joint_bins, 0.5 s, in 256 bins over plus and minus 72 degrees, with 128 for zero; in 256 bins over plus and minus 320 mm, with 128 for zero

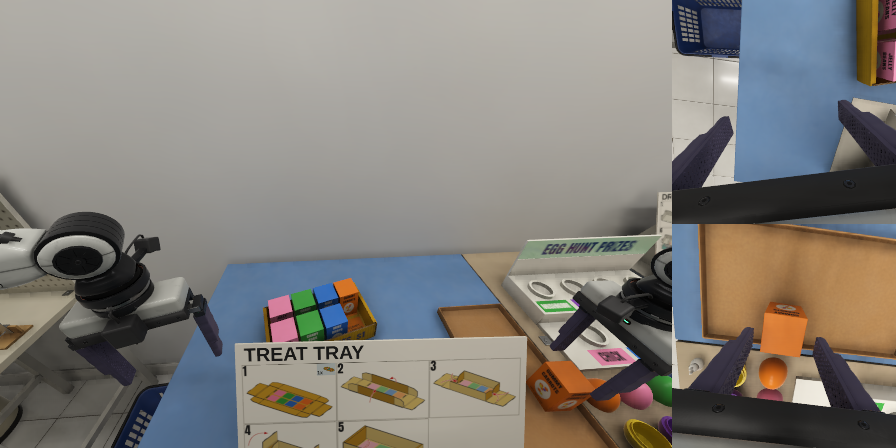R joints 85 87 -90 109 88 -85 -71, 368 -456 925, 0 0 -100, 100 5 0, 73. L joints 110 68 -111 126 94 -84 76, 362 286 962, 0 0 -100, 34 -94 0, 128. Torso joints 389. Base. Camera 160 0 1379, 84 0 -54, 0 -100 0

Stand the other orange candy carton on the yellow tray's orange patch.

121 126 124 126 124 138 128 145 128 128 128 128 128 128 128 254 128 128 128 128
